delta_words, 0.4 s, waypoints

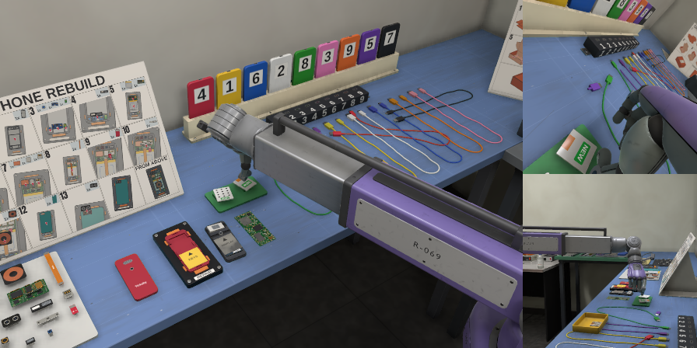R 15 802 993, 0 100 1, 63 -1 78, 19, tips 17 21 105, 17 75 105, 6 36 86, -8 31 78, -18 33 71. Base. Camera 851, 2 63 78, 100 -3 0

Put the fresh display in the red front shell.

R left 24 down 15 near 4 cw 2t500500500i500500500m500500500r500500499l500500500 B500500500
